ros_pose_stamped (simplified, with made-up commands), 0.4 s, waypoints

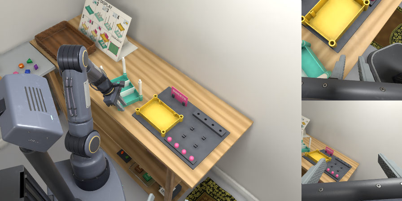R 300 -158 447, 60 80 -7, 74 -52 43, 110. L 262 455 145, 42 -21 -88, -46 -89 0, 26. Base. Camera 174 -429 1327, 16 59 -79, 97 -26 0
right_pose: {position: {x: 0.2997, y: -0.1575, z: 0.4467}, orientation: {x: -0.566, y: -0.464, z: -0.662, w: 0.165}}
right_gripper: {position: 0.1100}
left_pose: {position: {x: 0.2622, y: 0.4550, z: 0.1453}, orientation: {x: 0.942, y: -0.229, z: 0.238, w: 0.055}}
left_gripper: {position: 0.0260}
base: {forward: 0.0000, left: 0.0000, turn_left: 0.000}

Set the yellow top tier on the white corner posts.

right_pose: {position: {x: 0.3003, y: -0.1575, z: 0.4466}, orientation: {x: -0.565, y: -0.464, z: -0.662, w: 0.165}}
left_pose: {position: {x: 0.3923, y: 0.3800, z: 0.1124}, orientation: {x: 0.854, y: -0.454, z: 0.226, w: 0.115}}
